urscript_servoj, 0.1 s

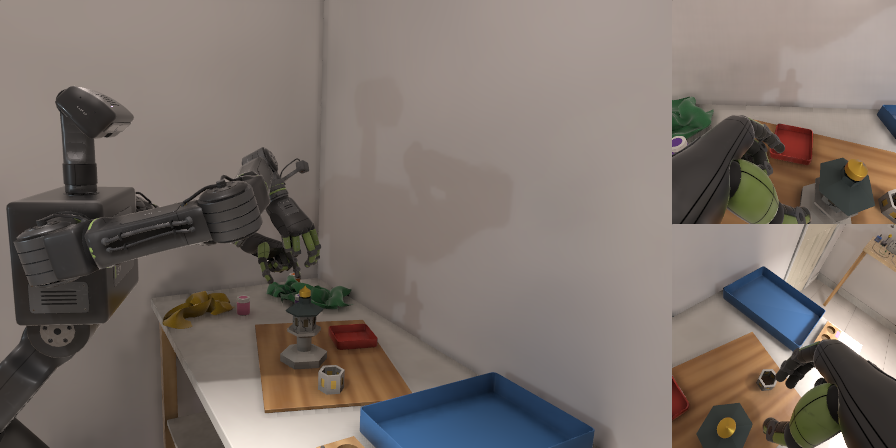R joints 105 13 -82 94 -105 115 -42, 488 -19 285, 14 23 -96, 53 -84 -13, 42, tips 15 18 124, 23 75 125, 6 75 125, -10 40 66, -21 39 60. L joints 59 53 -58 140 33 -86 121, 453 130 195, 36 -56 -75, -84 -54 1, 46, tips 15 -5 125, 15 -88 126, 6 -44 74, -10 -40 67, -22 -39 59. Torso joints 384. Base. Camera 394 -1138 569, 15 97 -18, 99 -14 3
servoj([1.8332, 0.2222, -1.4252, 1.6487, -1.8265, 1.9996, -0.7352]) # right
rq_move(143) # right
set_thumb([0.015, 0.018, 0.124]) # right
set_index([0.023, 0.075, 0.125]) # right
set_middle([0.006, 0.075, 0.125]) # right
set_ring([-0.010, 0.040, 0.066]) # right
set_little([-0.021, 0.039, 0.060]) # right
servoj([1.0342, 0.9307, -1.0172, 2.4368, 0.5806, -1.5068, 2.1148]) # left
rq_move(133) # left
set_thumb([0.015, -0.005, 0.125]) # left
set_index([0.015, -0.088, 0.126]) # left
set_middle([0.006, -0.044, 0.074]) # left
set_ring([-0.010, -0.040, 0.067]) # left
set_little([-0.022, -0.039, 0.059]) # left
set_torso([0.384])
set_base([0.000, 0.000, 0.0000])

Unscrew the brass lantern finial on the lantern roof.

servoj([1.8792, 0.0341, -1.5681, 1.4029, -1.7295, 1.9977, -0.7532]) # right
set_thumb([0.015, 0.019, 0.124]) # right
set_index([0.024, 0.075, 0.125]) # right
set_ring([-0.010, 0.040, 0.065]) # right
servoj([0.8918, 0.9724, -1.0910, 2.4402, 0.3988, -1.4031, 2.1539]) # left
set_index([0.015, -0.089, 0.126]) # left
set_little([-0.021, -0.039, 0.060]) # left
set_base([0.000, 0.000, 0.0001])
